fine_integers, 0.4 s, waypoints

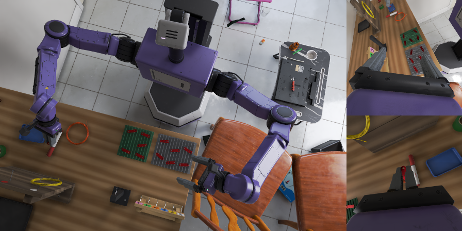R 581 -383 910, 64 -4 -77, -11 -99 -4, 13. L 478 204 1043, 6 -81 -58, -86 25 -44, 94. Base. Camera 434 132 1866, -15 -6 -99, -35 94 0
58099,-38317,90996,-29456,1896,-10652,1264,47834,20425,104317,12756,-21298,11359,9400,0,0,0

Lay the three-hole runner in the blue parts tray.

58436,-51212,86445,-30985,3041,-5844,825,47829,20443,104321,12754,-21303,11356,9400,1,1,2
